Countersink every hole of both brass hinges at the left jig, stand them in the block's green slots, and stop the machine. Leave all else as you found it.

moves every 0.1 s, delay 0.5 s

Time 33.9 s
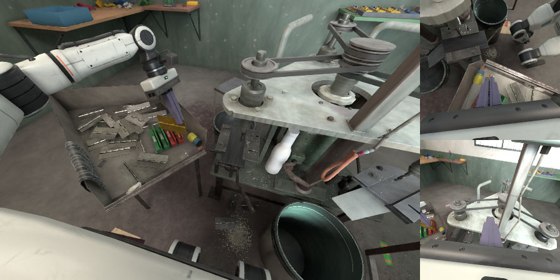C548 R576512298513552584598503483000e630507212 L475592355531593478469488406002e408535310 E515548

R484569501483501503500e494509534 L537512489488465496500
R483568501485501503500e492512536 L537514489488465495500
R482568502487501503500e490515537 L538517489488466493500
R481567502489501502500 L539520489488467491500
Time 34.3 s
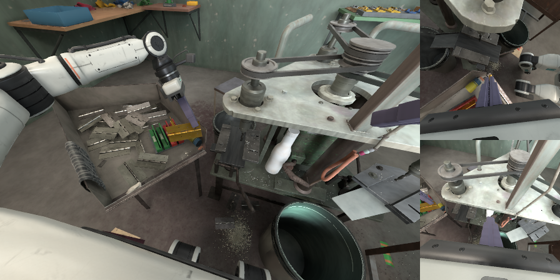C548 R570544298512578561598502478000e629506222 L489593351540589479519470407002e410535311 E515548

R480566503491500502500 L537522490490469491500
R479565504493500502500 L533521491492472491500
R478565505495500502500e481528535 L526516492494479492500
R477564506497500501500 L517510494496486494500
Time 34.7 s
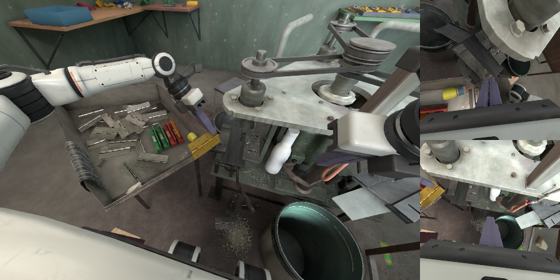C548 R563574298509592539597501476000e626509237 L505599347555583488559452435002e408539310 E515548

R477563507 L508505497497493497500
R476562507500500501500
R478555507500500501500
R482545506
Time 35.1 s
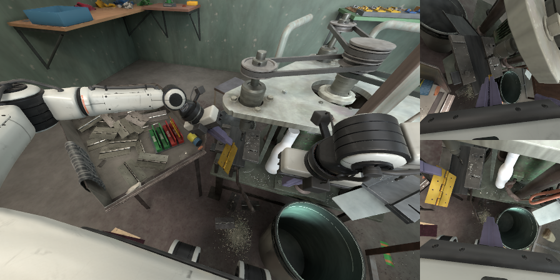C548 R554604300507596526597500475000e619520255 L521608342567574504572437472002e407544310 E515548

R488532505
R491521504
R496510502
L500500500
